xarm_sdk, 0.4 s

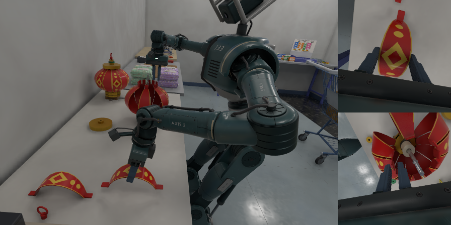R 372 -189 1039, 0 1 -100, 100 -9 0, 14. L 408 362 875, 25 -5 -97, 1 -100 6, 61. Base. Camera 322 871 1319, -3 -91 -41, -100 0 8
right.set_servo_cartesian([371.7, -188.6, 1038.5, -179.8, -0.5, 84.7])
right.set_gripper_position(111)
left.set_servo_cartesian([407.7, 362.0, 875.1, 176.5, -14.2, 1.7])
left.set_gripper_position(470)
base.move(0.0, 0.0, 0.0)

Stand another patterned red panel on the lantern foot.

right.set_servo_cartesian([391.7, -122.7, 1055.2, -179.8, -0.5, 59.7])
right.set_gripper_position(172)
left.set_servo_cartesian([414.2, 307.1, 892.0, 158.4, -4.2, 20.7])
left.set_gripper_position(440)
base.move(0.0, -0.1, 0.0)
